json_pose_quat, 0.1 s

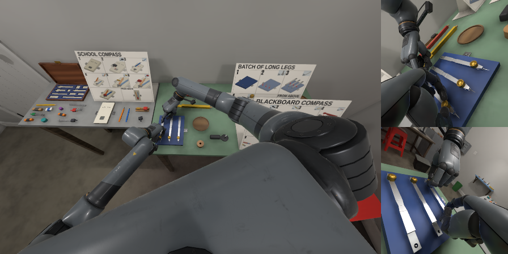R 564 -88 21, -2 14 -99, -14 98 14, 0, tips 35 77 94, 30 110 121, 6 40 65, -13 38 59. L 455 14 24, 1 1 -100, -68 73 0, 3, tips 17 -31 107, 25 -57 109, 6 -44 68, -13 -41 61. Base. Head -24 61. Camera 108 -26 695, 44 -19 -88, -40 -92 0
{"right": {"position": [0.564, -0.088, 0.021], "rotation": [0.005, 0.069, -0.995, -0.072], "gripper": 0.000, "thumb": [0.035, 0.077, 0.094], "index": [0.030, 0.110, 0.121], "middle": [0.006, 0.040, 0.065], "ring": [-0.013, 0.038, 0.059]}, "left": {"position": [0.455, 0.014, 0.024], "rotation": [0.005, -0.365, 0.931, 0.005], "gripper": 0.003, "thumb": [0.017, -0.031, 0.107], "index": [0.025, -0.057, 0.109], "middle": [0.006, -0.044, 0.068], "ring": [-0.013, -0.041, 0.061]}, "base": [0.000, 0.000, 0.000], "head": [-0.413, 1.073]}

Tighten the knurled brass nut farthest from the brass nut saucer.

{"right": {"position": [0.565, -0.089, 0.019], "rotation": [0.006, 0.069, -0.995, -0.068], "index": [0.030, 0.108, 0.122]}, "left": {"position": [0.456, 0.014, 0.023], "rotation": [0.003, -0.241, 0.971, 0.007], "gripper": 0.000, "thumb": [0.017, -0.035, 0.106], "index": [0.024, -0.053, 0.107], "middle": [0.006, -0.045, 0.066], "ring": [-0.013, -0.042, 0.059]}}
